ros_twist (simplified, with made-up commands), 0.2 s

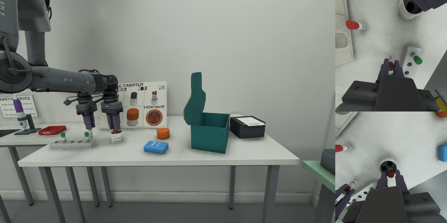R 260 -66 84, 0 0 -100, 45 -89 0, 25. L 164 56 76, 0 -1 -100, -62 -78 0, 16. Base. Camera 118 -811 330, 49 83 -25, 85 -52 -6

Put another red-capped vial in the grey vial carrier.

right_twist: {linear: {x: 0.087, y: -0.036, z: 0.111}, angular: {x: 0.00, y: 0.00, z: 0.20}}
right_gripper: {position: 0.065}
left_twist: {linear: {x: 0.004, y: -0.002, z: 0.155}, angular: {x: 0.00, y: 0.00, z: 0.00}}
left_gripper: {position: 0.011}
cmd_vel: {linear: {x: 0.000, y: 0.000}, angular: {z: 0.00}}
